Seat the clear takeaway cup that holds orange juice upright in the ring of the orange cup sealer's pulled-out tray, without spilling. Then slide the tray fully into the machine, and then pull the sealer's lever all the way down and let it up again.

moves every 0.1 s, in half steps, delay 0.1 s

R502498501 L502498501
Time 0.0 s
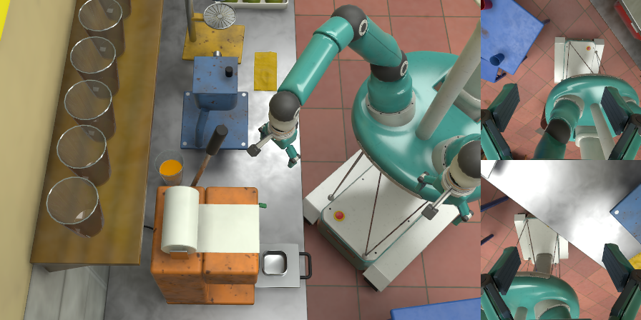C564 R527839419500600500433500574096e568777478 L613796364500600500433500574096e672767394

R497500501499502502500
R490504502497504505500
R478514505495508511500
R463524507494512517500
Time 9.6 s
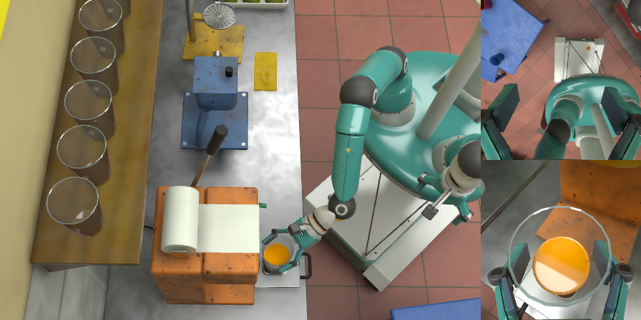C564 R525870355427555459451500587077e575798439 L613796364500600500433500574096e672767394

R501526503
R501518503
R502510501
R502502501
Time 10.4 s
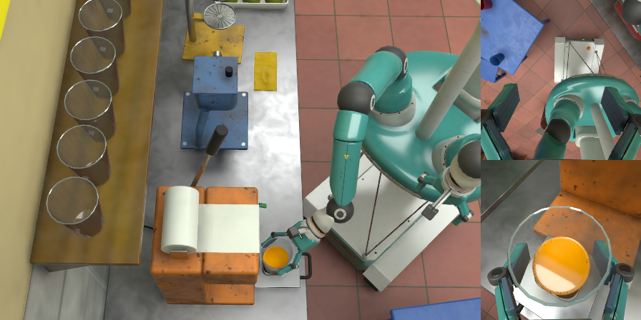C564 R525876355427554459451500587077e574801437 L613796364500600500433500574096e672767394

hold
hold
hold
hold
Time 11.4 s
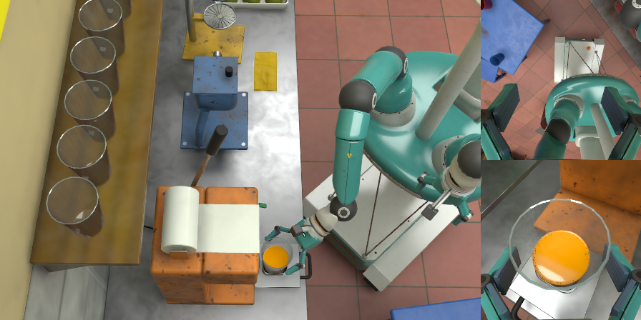C564 R529876358427555459451500587096e576798438 L613796364500600500433500574096e672767394

R568494533501498498460
R567502526504496497460
R566512510508492493460
R566522492511488486460
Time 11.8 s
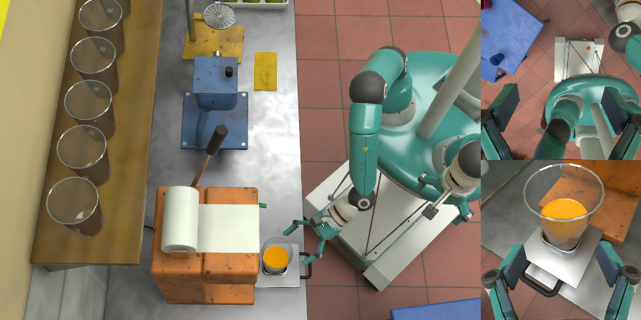C564 R542876363429556458448499586078e580793439 L613796364500600500433500574096e672767394

R570528480513484482460
R571534477517482479460
R561540479517480479460
R545544484518480477472
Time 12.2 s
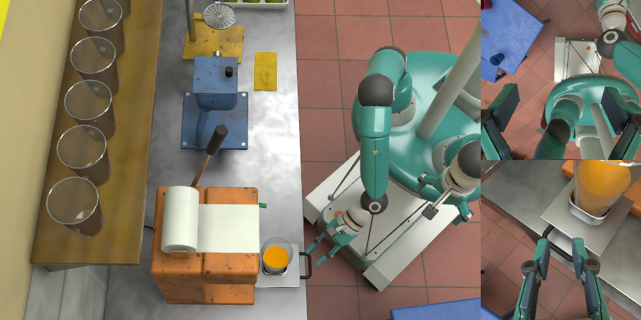C564 R557883359443570457438498579021e585793437 L613796364500600500433500574096e672767394

R524546492519480478500
R511548496517480479500
R501542498513482482500
R492534498511486486500
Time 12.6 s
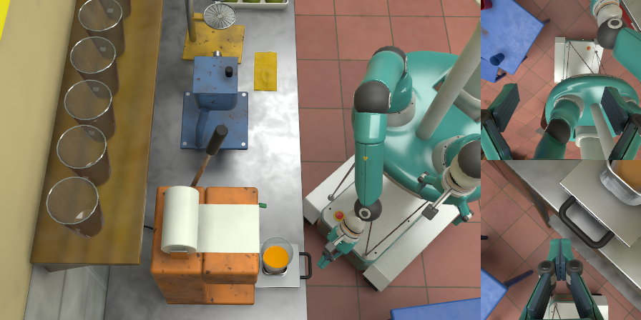C564 R561895357462583460426499568000e582798434 L613796364500600500433500574096e672767394

R484522501507492490500
R481510502503496495500
R488502503
hold
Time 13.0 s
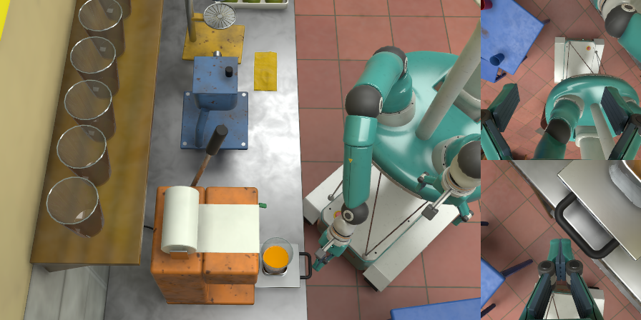C564 R558898357468586461424500565000e579801434 L613796364500600500433500574096e672767394

hold
hold
R496498500
R487498500
R473496500
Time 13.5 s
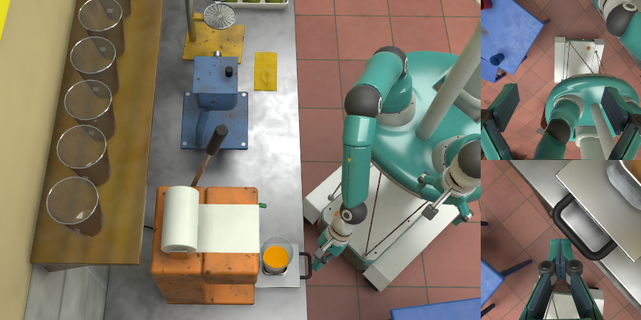C564 R557898357468586461424500565000e578801434 L613796364500600500433500574096e672767394

R460496501502500501500
R448496502
R442496501
R440496500
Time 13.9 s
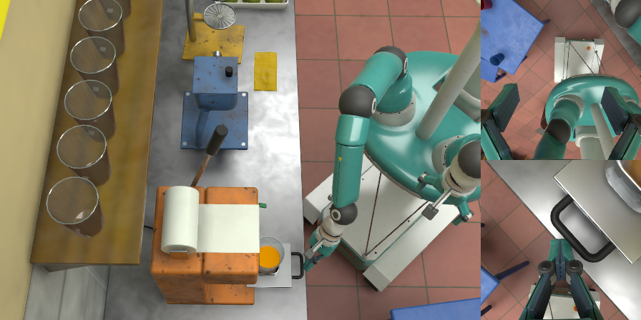C564 R550898357468587462424500564000e575803435 L613796364500600500433500574096e672767394

R442496501
R442496501
R442496501
R446496501
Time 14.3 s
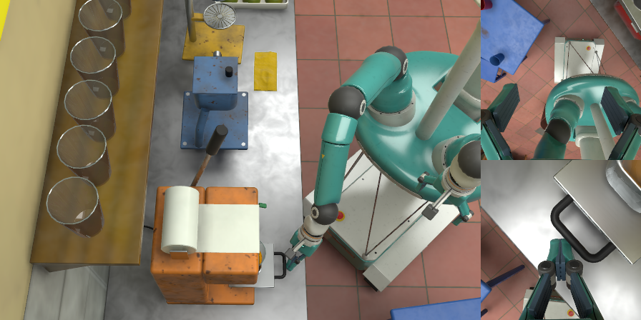C564 R537898357468587462424500565000e569807437 L613796364500600500433500574096e672767394

R453494500
R462494500
R473494500
R482496500
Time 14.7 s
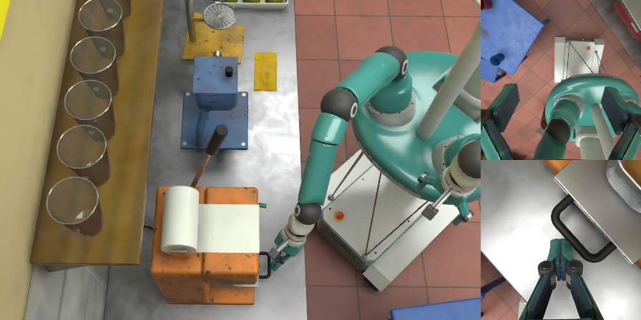C564 R527898357468587462424500564000e565810438 L613796364500600500433500574096e672767394

R484496501
hold
hold
hold
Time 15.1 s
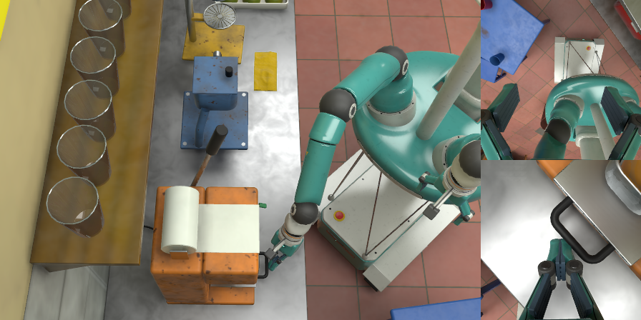C564 R525898357468587462423500564000e564811438 L614796364500600500433500574096e672767394

R494488504499498502500
R505476509497494501500
R523452516493488501500
R541426524490482502500
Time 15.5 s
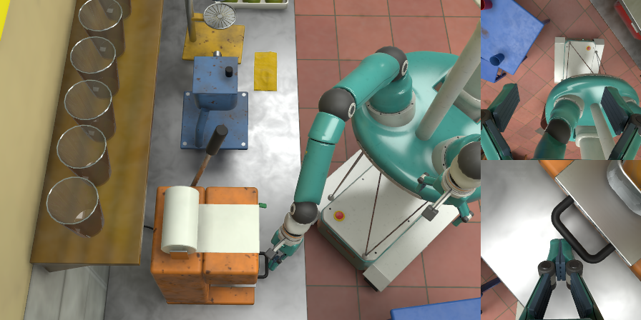C564 R527896357470587460421501561000e564806441 L613797363500600500433500574096e672767394

R556418531488478501500
R552416534487478500540
R542410538484480501540
R530404543481484502540
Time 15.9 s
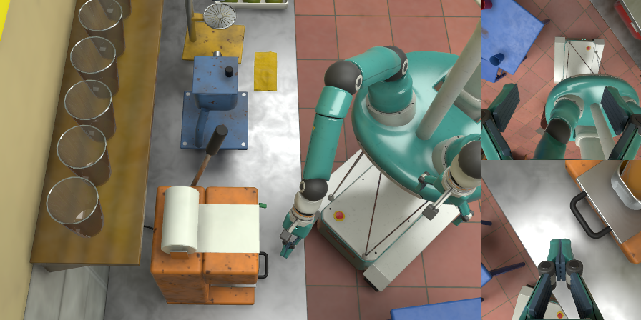C564 R535881363475583450413504550000e566793450 L613796364500600500433500574096e672767394

R519402547478488505540 L501496503
R508404548477490507540
R499406548477492507540
R492406549474494507540
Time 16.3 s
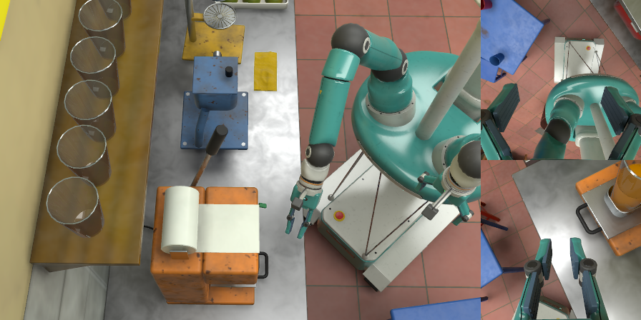C564 R539861372478573435409508540029e570779468 L613796364500600500433500574096e672767394

R492404549473496509537
R490404548474498512500
R486404547473498514500
R483404545472500516500
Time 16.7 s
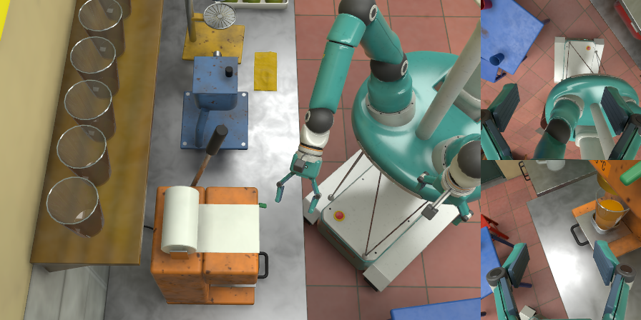C564 R537840383475557422407508536081e575771487 L613796364500600500433500574096e672767394

R476402541472502517500
R470402539471502519500
R464402534473502520500
R457404530473504523500
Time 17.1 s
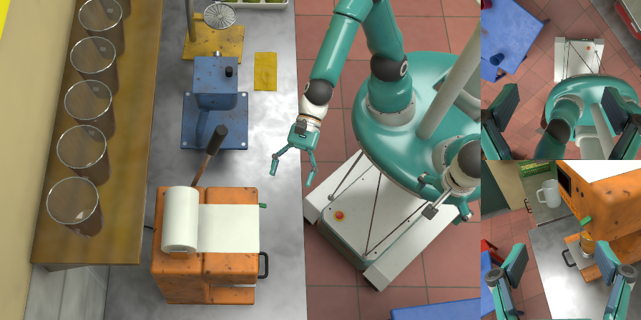C564 R532820392469535412406504535080e581768501 L613796364500600500433500574096e672767394

R448406526473506523500
R442408523473508523500
R436410518474508525500
R432412512474506525500
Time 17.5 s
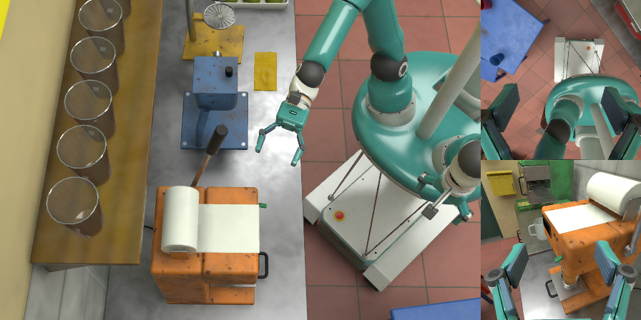C564 R520797398460509409408494539080e582768506 L613796364500600500433500574096e672767394

R429418508476506526500
R427422505478508527500
R428428503478508527500
R434434499479508525500
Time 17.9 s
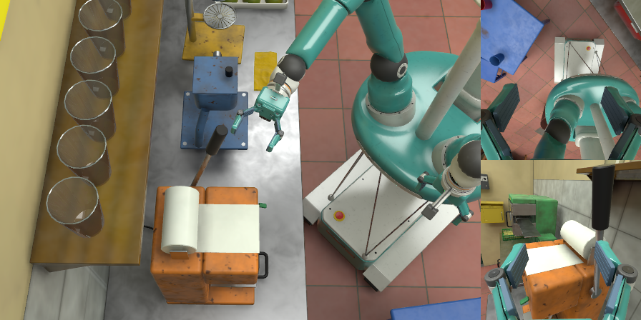C564 R504780400457485411412484545080e576770501 L613796364500600500433500574096e672767394

R443446486484506519500
R450458469489504513500
R459470456494502508500
R468480451498502504500
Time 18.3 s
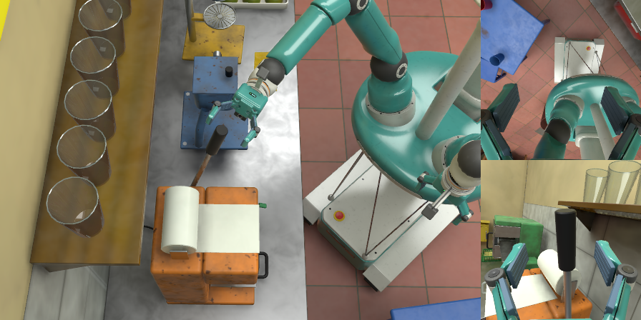C564 R493771396456472415416478550080e569774495 L613796364500600500433500574096e672767394

R480486459
R487490472
R495494487
R500496496
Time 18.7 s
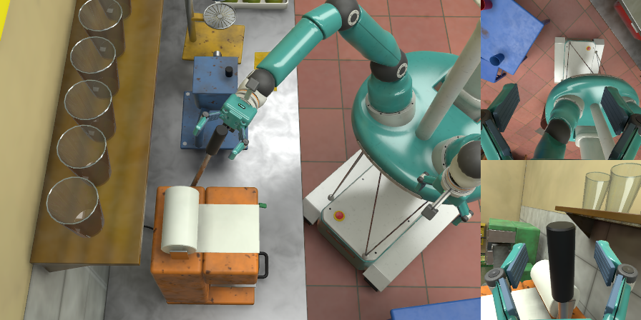C564 R487768388456470415417477551080e564778487 L613796364500600500433500574096e672767394

hold
hold
R502500505498500499460
R502502510498500499460
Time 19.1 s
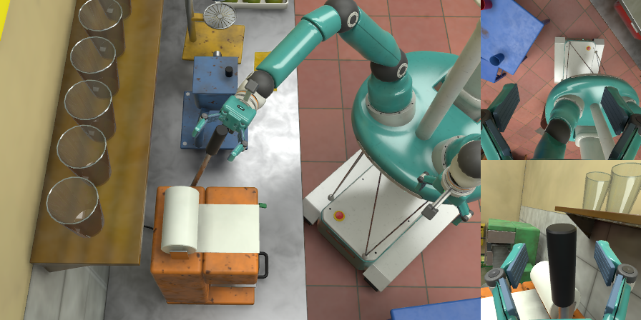C564 R487768387456470415417477551080e564778486 L613796364500600500433500574096e672767394

R501500507498500499460
R501498503500500500460
R502498501500500500460
R501498503500500500460
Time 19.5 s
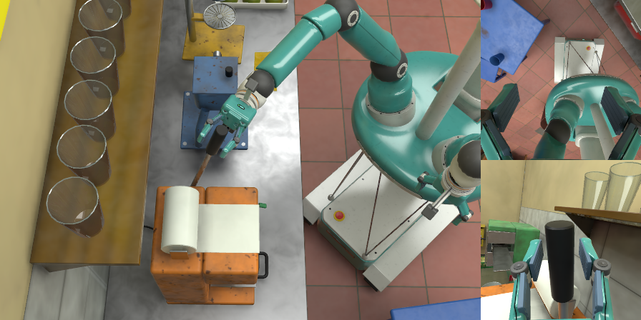C564 R487768388456470415417478551031e564778487 L613796364500600500433500574096e672767394

R501498503500500500469
hold
hold
R504498502
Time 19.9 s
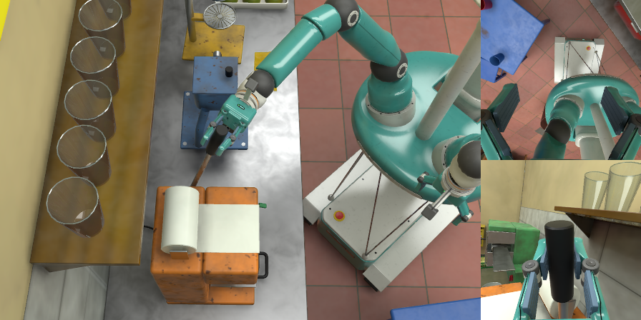C564 R487768388456470415417478551026e564778487 L613796364500600500433500574096e672767394

R513502502500500504500
R526506501501500512500
R548514501500500522500
R566524501500500531500
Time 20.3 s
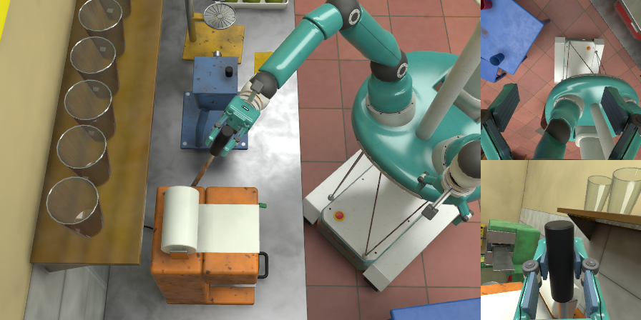C564 R491769388458467415418473551026e565777488 L613796364500600500433500574096e672767394

R572530502501500534500
R571536501501500534500
R568540502501500534500
R566544501501500534500
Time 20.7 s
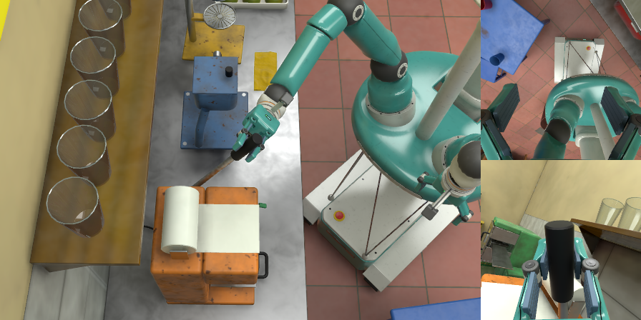C564 R506777388467457416428453552026e567775489 L613796364500600500433500574096e672767394

R562548501501500534500
R559552502501500534500
R555556500501500534500
R553558501501500534500
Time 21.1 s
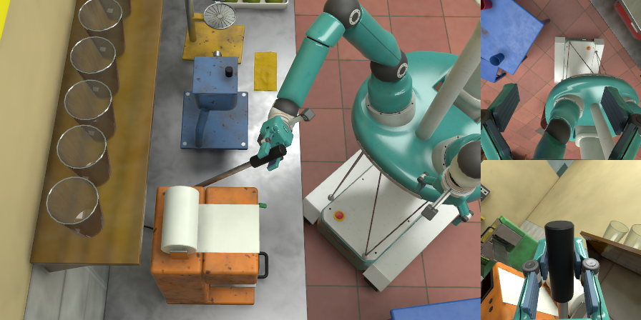C564 R519788388479450416443436552026e565777487 L613796364500600500433500574096e672767394

R548562501503500535500
R544564501501500534500
R536560500502500532500
R529552501502500528500
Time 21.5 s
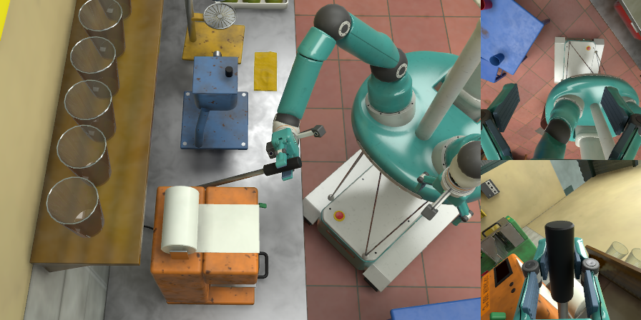C564 R529803388494446416464423552026e558784481 L613796364500600500433500574096e672767394

R521542502503500521500
R517534502503500517500
R515528501502500514500
R511520501502500510500
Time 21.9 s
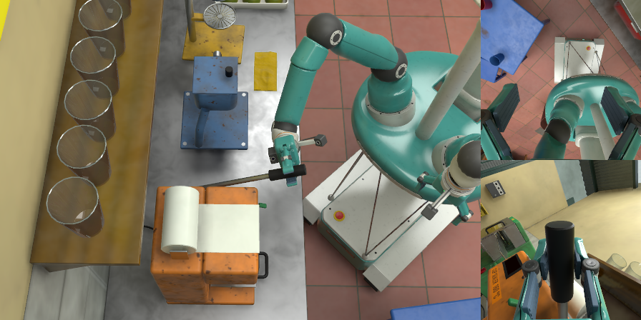C564 R532810388500446416472419552026e555787479 L613796364500600500433500574096e672767394

hold
R506506501
R506506501
hold
R506504501
R502494501501500498500
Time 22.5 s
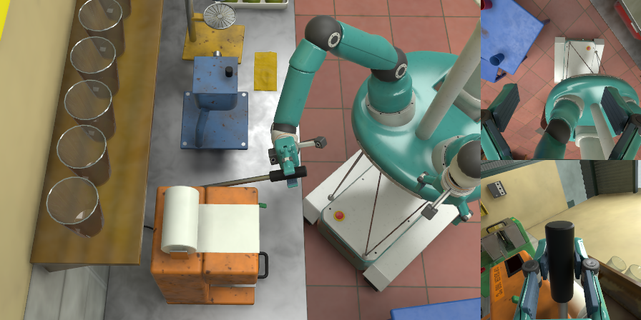C564 R532811388501446416474418552026e554788479 L613796364500600500433500574096e672767394

R497480501502500492500
R487456500501500480500
R477436502501500470500
R468428502501500465500
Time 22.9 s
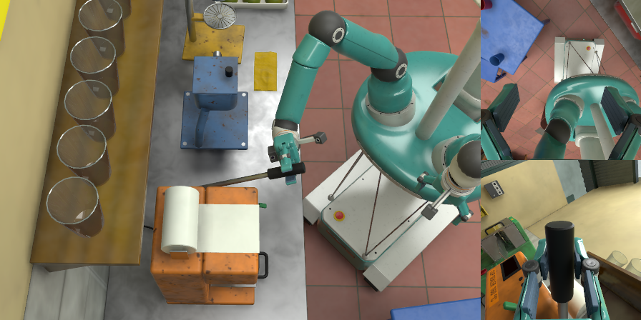C564 R529803388494447416463423551026e558783482 L613796364500600500433500574096e672767394

R463430502501500465500
R457432501501500465500
R453434502501500465500
R448438502501500465500
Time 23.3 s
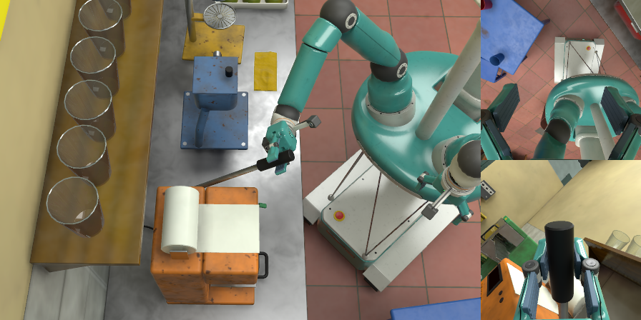C564 R521790388482450415446433551026e563779486 L613796364500600500433500574096e672767394

R445442503501502465500
R442446501501502465500
R437448501501502465500
R435454502500502464500
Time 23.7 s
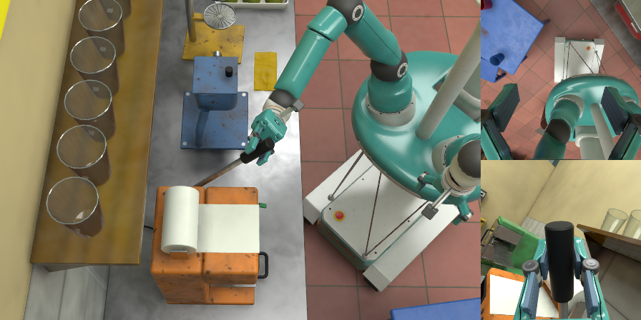C564 R509779388470456415430449551026e567776489 L613796364500600500433500574096e672767394

R430458502500502464500
R428464501500502464500
R430468502500502467500
R445478500499502475500
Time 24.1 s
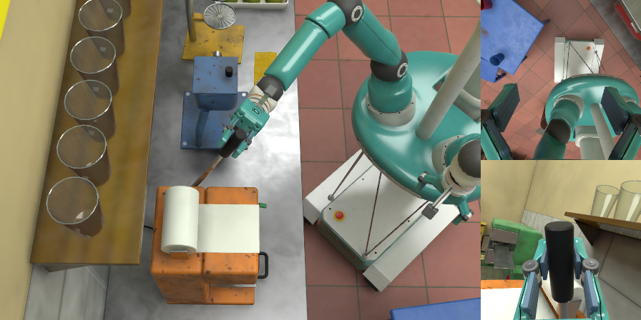C564 R494770388460466415420468550026e566776489 L613796364500600500433500574096e672767394

R464486500499502484500
R482494500499502493500
hold
R497498501
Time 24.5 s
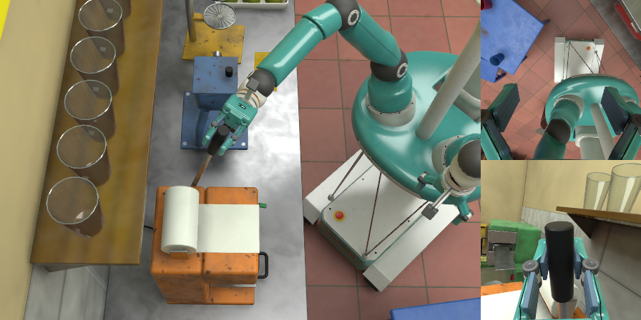C564 R488768388457470415417477550026e565777487 L613796364500600500433500574096e672767394

hold
R497498501498502499534
hold
hold
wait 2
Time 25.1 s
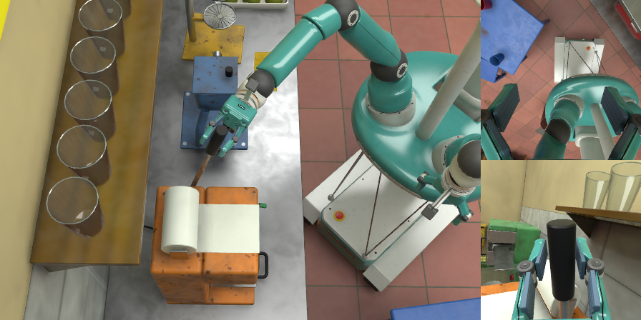C564 R488769388457470415417477551047e564778487 L613796364500600500433500574096e672767394

hold
R503496504500500500536
R507498512
R515500525
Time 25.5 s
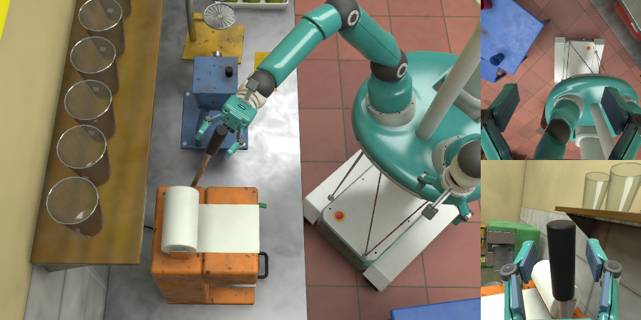C564 R488769388456470415417477551065e565777487 L613796364500600500433500574096e672767394

R526504548
R537510567
R543510576
R543510572
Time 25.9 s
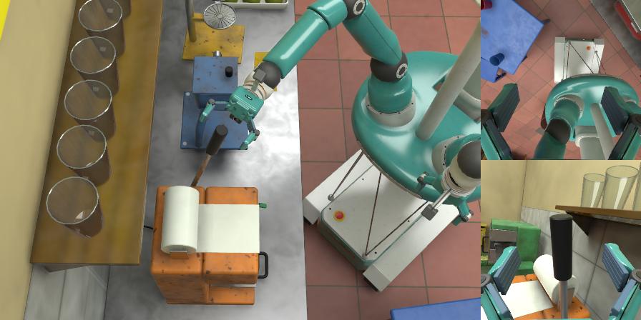C564 R494771399456470415417477551096e572772499 L613796364500600500433500574096e672767394

R532508553
R517504533
R508500515
hold
